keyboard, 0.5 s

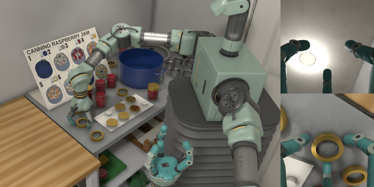R -211 910 1026, 0 100 0, -69 0 72, 67, tips 0 -42 147, 36 21 146, -36 21 147. L 102 532 538, 0 -100 0, -20 0 98, 72, tips 0 44 146, 38 -22 147, -38 -22 147. Base. Camera 926, 3 58 81, 100 -6 0

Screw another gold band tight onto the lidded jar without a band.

R> x18 thumb 0 10 0 index -8 -4 0 middle 8 -5 0
